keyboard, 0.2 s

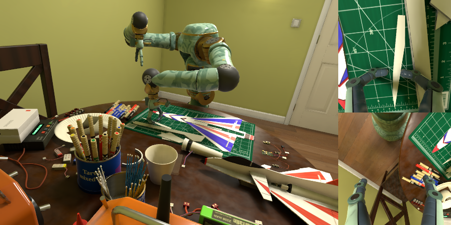R -122 180 953, 0 100 0, 37 0 -93, 83, tips 0 -50 96, 0 49 97. L -22 359 706, 14 99 -9, -54 0 -84, 16, tips 0 13 84, 0 -14 85. Camera 358, 3 40 92, 100 -8 0

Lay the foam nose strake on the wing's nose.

L> d2 s1 z2
